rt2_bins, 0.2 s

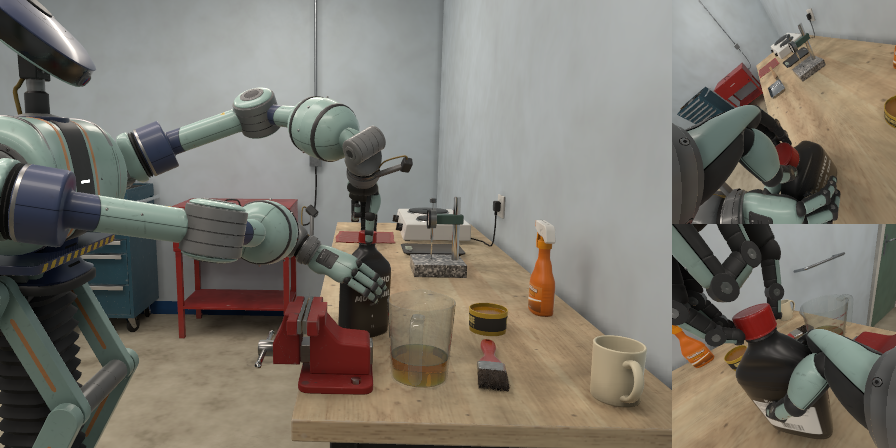R 619 215 115, 59 47 -65, 62 -78 0, 67, tips 15 5 124, 21 88 125, 4 88 126, -12 89 122. L 618 217 222, 0 2 -100, 1 -100 -2, 30, tips 15 -23 124, 24 -67 125, 7 -69 125, -10 -43 55. Camera 594 -943 439, -4 99 -16, 100 4 0

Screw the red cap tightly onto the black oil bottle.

0 128 128 128 128 128 128 93 128 128 128 128 124 128 128 124 128 128 124 128 128 128 128 128 128 128 214 128 128 128 128 128 128 128 128 128 128 128 128
